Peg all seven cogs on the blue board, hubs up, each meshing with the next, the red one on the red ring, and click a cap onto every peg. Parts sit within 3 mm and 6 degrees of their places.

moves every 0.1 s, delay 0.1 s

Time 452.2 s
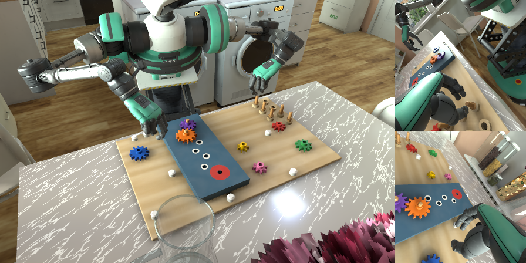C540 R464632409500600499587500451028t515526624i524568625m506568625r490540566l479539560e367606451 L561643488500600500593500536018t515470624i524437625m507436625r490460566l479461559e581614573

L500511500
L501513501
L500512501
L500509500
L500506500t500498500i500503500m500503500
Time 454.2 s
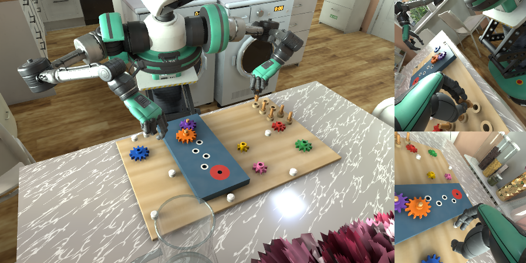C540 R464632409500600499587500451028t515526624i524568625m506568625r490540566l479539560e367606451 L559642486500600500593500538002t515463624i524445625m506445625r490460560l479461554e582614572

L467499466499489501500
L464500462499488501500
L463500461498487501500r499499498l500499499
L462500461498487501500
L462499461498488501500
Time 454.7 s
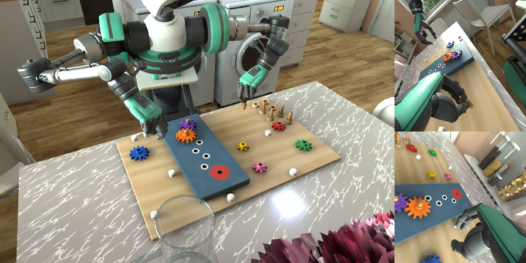C540 R464632409500600499587500451028t515526624i524568625m506568625r490540566l479539560e367606451 L543641468500600500584500555002t515463624i524445625m506445625r490459557l479459552e589604558

L462499461498488501500r500498499l500499499e507471452
L463499461498487501500e502474449
L462500461498487501500e497475447
L462499461498487501500e491474445
L462500462498487501500
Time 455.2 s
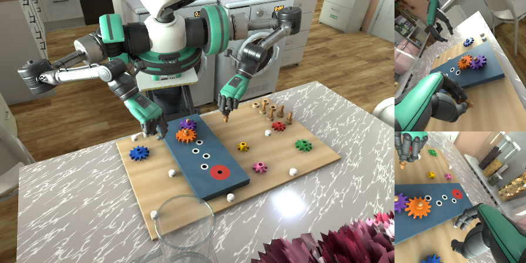C540 R464632409500600499587500451028t515526624i524568625m506568625r490540566l479539560e367606450 L523641448500600499569501572002t515463624i524445625m506445625r490457556l478458551e592589532

L463500462499488501500
L465500462499488501500
L467500465498489501500
L475501475498491501500t500490497
L485500484e488497481
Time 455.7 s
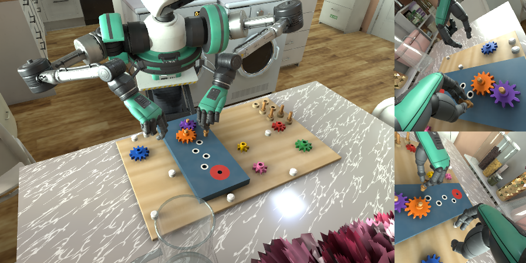C540 R464633409500600499587500451028t515526624i524568625m506568625r490540566l479539560e367606451 L505641428499600498552502585002t515463624i524445625m506445625r490457556l478458551e581576504

L494500492499497500500e495501491
hold
hold
hold
L499501500500500499500
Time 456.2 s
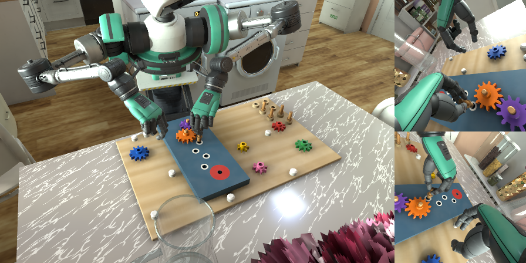C540 R464632409500600499587500451028t515526624i524568625m506568625r490540566l479539560e367606450 L501641424499600497547504588002t515463624i524445625m506445625r490457556l478458551e577576499

L499503500500500498500
L500504500500500498500
L501503500
L500503501
L500502501
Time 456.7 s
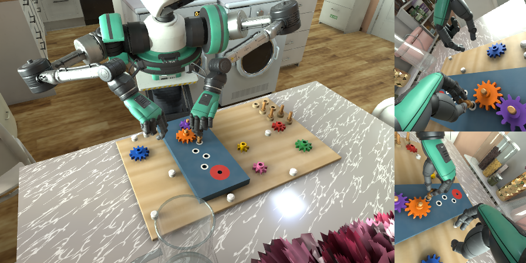C540 R464632409500600499587500451028t515526624i524568625m506568625r490540566l479539560e367606450 L501643423501600496547503588002t515463624i524445625m506445625r490457556l478458551e577576498

L500503501
L500503500
L500503500
L500502500
hold
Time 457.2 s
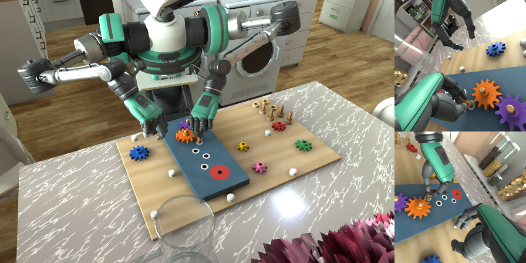C540 R464632409500600499587500451028t515526624i524568625m506568625r490540566l479539560e367606450 L501644423501600496547503588002t515463624i524445625m506445625r490457556l478458551e577576498

hold
hold
L500505500
L500509501t499492497i499505498m500504498
L500509501t500497499i500502499m500501499
L500505500t500501500i500499500m500499500
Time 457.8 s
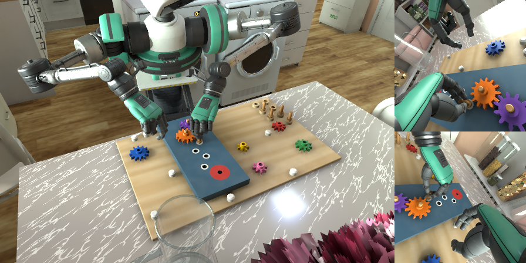C540 R464632409500600499587500451028t515526624i524568625m506568625r490540566l479539560e367606451 L501647424501600496547503588002t515463624i524445625m506445625r490457556l478458551e576577497

Lt500501500i500498500m500499500
L501500500t500502500i500498500m500498500
L507500497t500502500i500498500m500497500
L515500492501499500500t500502500i500498500
L529499485501497500500t500508500i500492500m500491500r500501502l500501501
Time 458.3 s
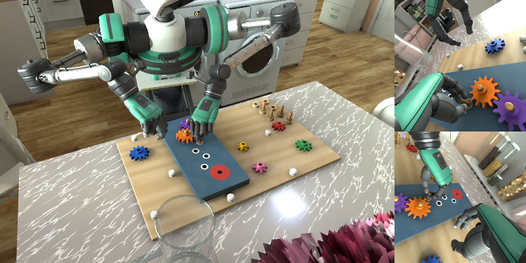C540 R464632409500600499587500451028t515526624i524568625m506568625r490540566l479539560e367606451 L502648423501600496547503588008t515465624i524442625m506443625r490457556l478458551e577577497

L542499479501495500500t500508500i499491500m500490500r500502506l501502505
L549500475501495500500r500501505l500501504e511509511
L551500474501495500500r500501503l501502504e509511509
L552500473500495500500t501502500m501499500r500500502l501502503e506511505
L552500473500494500500r500500502l501501503e504511502
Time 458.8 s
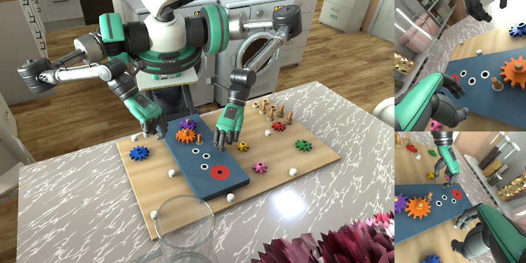C540 R464632409500600499587500451028t515526624i524568625m506568625r490540566l479539560e367606451 L523648412501600499541501591027t514474624i523432625m506432625r490459561l478460555e581581502

L550500475501494500500r500500502e501504500
L546500477501495500500r500500502e497499495
L535500482500497500500r500500502l500500501
L523500488500498500500r500500502l500500501
L510500495
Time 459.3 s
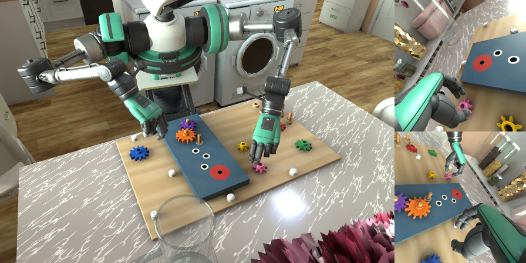C540 R464632409500600499587500451028t515526624i524568625m506568625r490540566l479539560e367606451 L547648400500600500533500594028t515475624i523432625m507432625r490459564l479461559e581584501

L503499498r500501501
hold
hold
L500505501
L500510501
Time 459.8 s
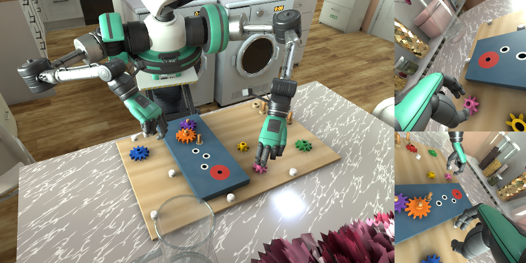C540 R464632409500600499587500451028t515526624i524568625m506568625r490540566l479539560e367606451 L549648398500600501532500595028t515475624i523432625m507432625r490460566l479461559e581584500

L500513500
L499512500
L500510500
L500506500t500499500i500502500m500502500
L500503500t500497500i500505500m500504500
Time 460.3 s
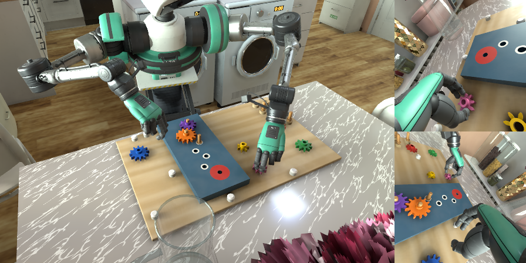C540 R464632409500600499587500451028t515526624i524568625m506568625r490540566l479539560e367606451 L549654398500600501532499595028t515475624i523432625m507432625r490460566l479461559e581586499

L500502501m500504500
Lt500497500i500505500m500504500
Lt500497500i500505500m500504500
Li500505500m500504500
Lt499497500i500505500m500504500
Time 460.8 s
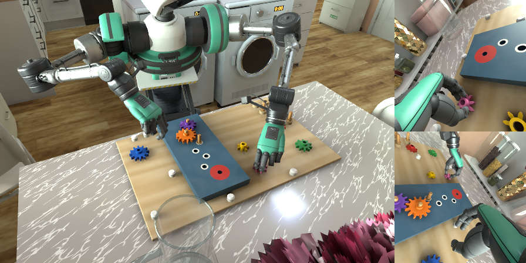C540 R464632409500600499587500451028t515526624i524568625m506568625r490540566l479539560e367606451 L549655398500600501532499595017t516471624i524439626m507438625r490460566l479461559e581586499

L500500500t499500500i500501500m499500500
Lt500495499i500502499m500501499r500500499
L500498500t501490497i499504498m500503498r500500497l500499498
L499494501t502487497i499505498m500505498l501500497
L496488502t501489497i499505498r500500497l501499497
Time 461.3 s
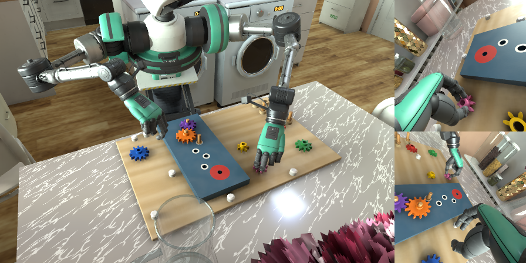C540 R464632409500600499587500451028t515526624i524568625m506568625r490540566l479539560e367606451 L549655398500600501532499595014t515469624i524441625m506439625r490460564l479461558e580586499

L490483505499501500500t501489497i499506498m499506498r500500497l501499498
L479478510499503500500i499507498r500500497l500500498
L469476516500505500500m500506498r500500497l500500498
L461476520501506500500r500500497l500500498
L457478522501507500500
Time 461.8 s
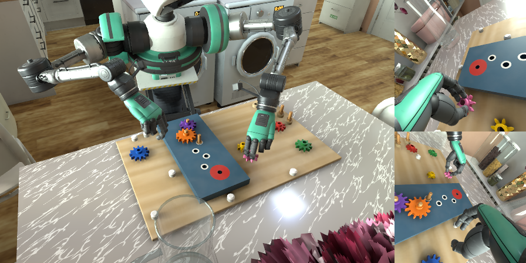C540 R464632409500600499587500451028t515526624i524568625m506568625r490540566l479539560e367606451 L539645404500600500537500593013t515469624i524442625m506440625r490460560l479460554e581582502

L454482523500508500500r500499498l500499498
L454487524500508500500
L454493524501507500500
L455497523501507500500r499499499l500499499e494494494
L458499522500507501500
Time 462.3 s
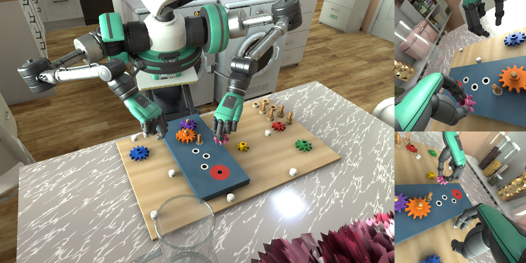C540 R464632409500600499587500451028t515526624i524568625m506568625r490540566l479539560e367606451 L516638416501600500548499587013t515469624i524442625m506440625r490459557l478459552e579574502

L462500520500507501500
L472499515500505500500r500498499
L482501510500503500500
L491500505
hold
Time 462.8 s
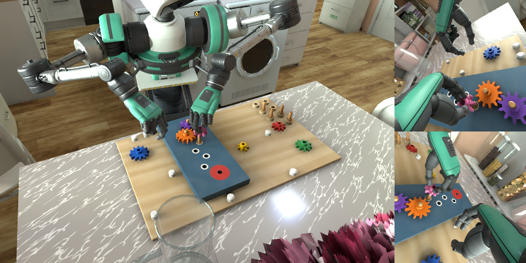C540 R464632409500600499587500451028t515526624i524568625m506568625r490540566l479539560e367606450 L501638424501600500556500583013t515469624i524442625m506440625r490457556l478458551e575571499

hold
hold
L500502499502500500500
L499503498502500499500
L499505498
L500506499
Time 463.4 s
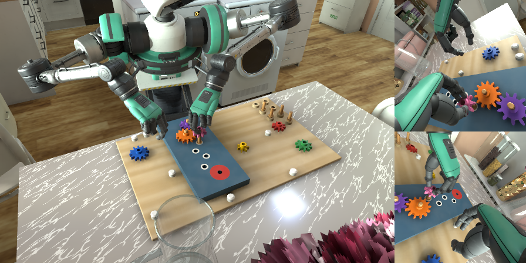C540 R464632409500600499587500451028t515526624i524568625m506568625r490540566l479539560e367606451 L500639423501600501556498583013t515469624i524442625m506440625r490457556l478458551e575571498

L500508501
L500509501
L499509501
L499508500
L500507500t502489497m500505498
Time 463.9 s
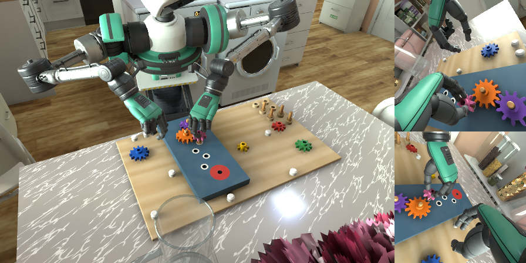C540 R464632409500600499587500451028t515526624i524568625m506568625r490540566l479539560e367606451 L500643423502600502556498583013t515469624i524442625m506440625r490457556l478458551e574572497

L501506500
L500505501
L500505501
hold
hold
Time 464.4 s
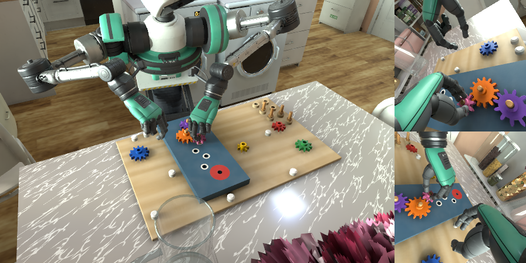C540 R464632409500600499587500451028t515526624i524568625m506568625r490540566l479539560e367606451 L500647423502600501556498583013t516469624i524442625m506440625r490457556l478458551e574573496

hold
L500502500t501494499i499503499m500502499
L500504500t499500500i500501500m500501500
Lt500501500i500499500m500499500
Lt500501500i500498500m500498500
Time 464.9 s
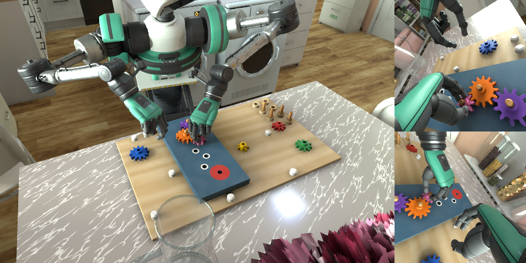C540 R464632409500600499587500451028t515526624i524568625m506568625r490540566l479539560e367606451 L500648423502600501556498583015t516471624i524441626m506440625r490457556l478458551e574574495

Lt500501500i500497500m500497500
L499498501t500502500i500497500m500497500
L500493500t500505500i500493500m500494500r500501504l501502502
L500487500t500503500l501503503
L502483501r500502506l500502505
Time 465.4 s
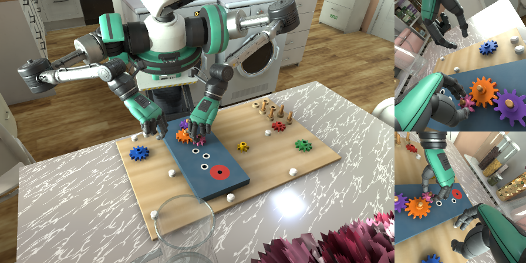C540 R464632409500600499587500451028t515526624i524568625m506568625r490540566l479539560e367606451 L500646423502600501556498583025t515474624i524435625m506434625r490458558l479460552e574573496

L505484504r500500504l500501504
L514489512500501500500r500499503
L525496520501503500500t500497500i499503500m500502500r500501504l501500504
L535500529500504500500t500498500i499502500m500501500
L542501534500505500500t500493499i499503499m500503499r500501501l500499501e531523551
